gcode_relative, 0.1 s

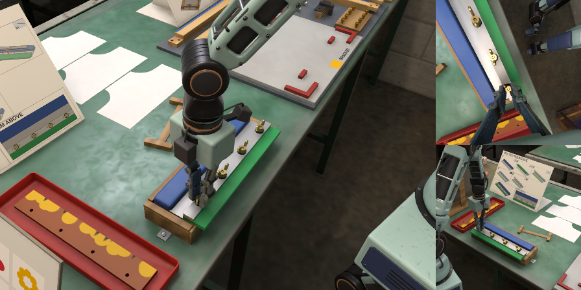R 377 257 912, 0 0 -100, -99 -14 0, 14. Base. Camera 11 571 1520, 51 -49 -70, -65 -75 5

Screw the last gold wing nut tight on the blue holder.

G91 G1 X0.5 Y-0.1 Z0.2 A0.2 B-0.1 C0.5 S43.5
